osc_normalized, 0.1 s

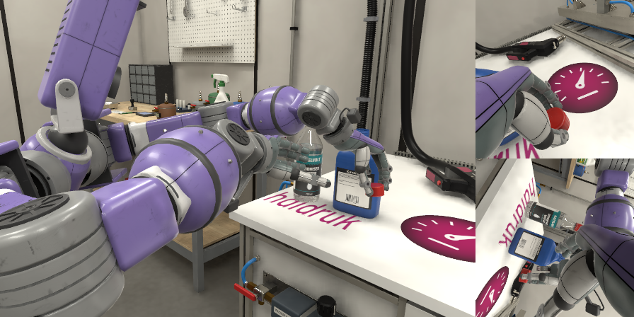R 589 -14 189, 93 18 -32, -19 98 0, 96, tips 16 -13 123, 21 106 124, 4 107 125, -12 107 121. L 750 88 124, 23 -24 -94, -81 -59 -4, 31, tips 16 -22 124, 24 -68 125, 6 -70 126, -10 -43 56. Camera 465 -666 393, -2 96 -26, 100 2 0

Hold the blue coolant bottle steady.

[0.059, 0.136, -0.014, 0.004, -0.024, 0.021, -1.00, 0.000, 0.000, 0.000, 0.000, 0.000, 0.000, 0.000, 0.000, 0.000, 0.000, 0.000, 0.000, -0.064, 0.055, 0.132, 0.008, 0.003, -0.039, 0.67, 0.002, -0.012, -0.006, 0.000, 0.006, -0.002, 0.003, 0.006, -0.003, 0.000, 0.000, 0.000]
